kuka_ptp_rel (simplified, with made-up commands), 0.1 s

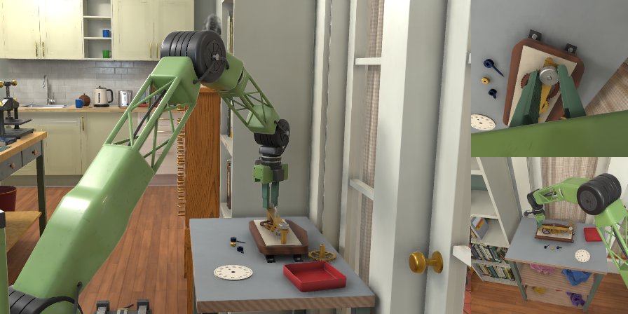R joints -11 41 84 0 56 107, 933 174 87, 0 0 -100, 99 -11 0, 26. Torso joints 535. Base. Camera -353 -889 526, 72 68 -16, 69 -72 1

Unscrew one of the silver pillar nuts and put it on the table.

PTP_REL {A1 0.03, A2 0.00, A3 0.01, A4 0.01, A5 0.00, A6 -8.80}
GRIP(10.9)
